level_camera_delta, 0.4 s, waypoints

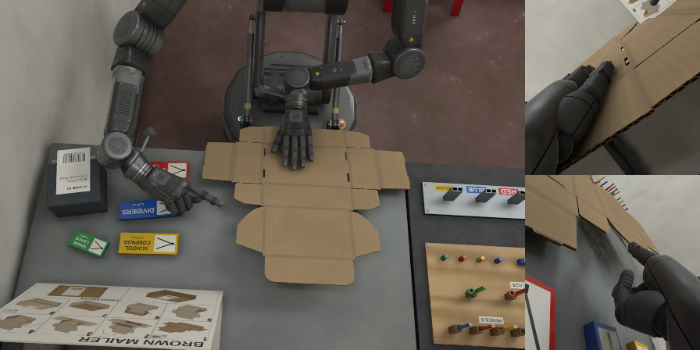R -148 1156 425, 31 84 -44, 86 -45 -24, 0, tips 26 83 88, 27 143 97, 6 40 64, -9 38 59, -21 37 54. L 102 1232 599, -3 70 -72, 3 72 70, 30, tips 56 -104 74, 27 -143 96, 4 -153 102, -18 -145 97, -40 -122 87. Base. Camera 1920, 3 91 41, 100 -3 0

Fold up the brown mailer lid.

R512499497499499500500t500500500i501502497m500500500r500500500l501500501 L500502484474500501499t499500501i500500500m500500501l500498496 B500500500
